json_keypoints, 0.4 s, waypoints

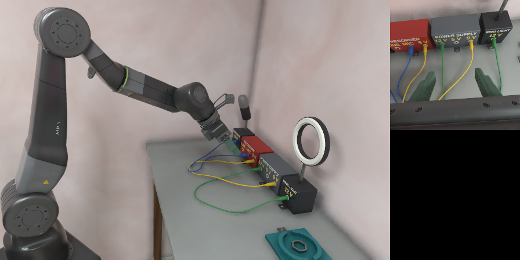R 570 -296 979, 50 -42 -76, -64 -77 0, 70. Base. Camera -183 -654 1373, 77 52 -39, 58 -81 6
{"arm": {"points": [509.9, -246.3, 1070.3, 598.4, -261.9, 978.9, 541.0, -330.8, 979.1]}, "base": [0.0, 0.0, 0.000]}

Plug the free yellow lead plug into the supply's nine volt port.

{"arm": {"points": [502.1, -216.2, 1088.0, 589.8, -231.3, 995.9, 532.9, -299.8, 996.0]}, "base": [-0.3, -0.3, 0.000]}
